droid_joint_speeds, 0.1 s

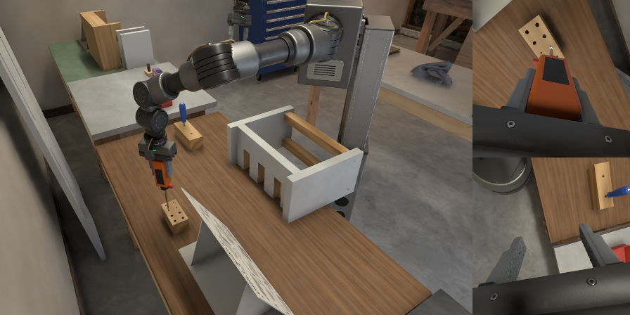R joints 112 56 -106 113 -68 24 14, 476 -292 428, -1 37 -93, 67 69 27, 72. L joints 97 55 -127 76 -60 12 -158, 523 538 236, 0 -1 -100, 100 -1 0, 42. Torso joints 893. Base. Camera 50 1325 937, 21 -78 -59, -97 -26 -1

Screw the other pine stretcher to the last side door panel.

[0.00, -0.02, 0.00, -0.01, 0.00, 0.00, 0.00, 0.35, 0.24, 0.05, 0.02, 0.07, -0.23, 0.05, -0.03, 0.71, 0.000, 0.000, 0.000, 0.00]
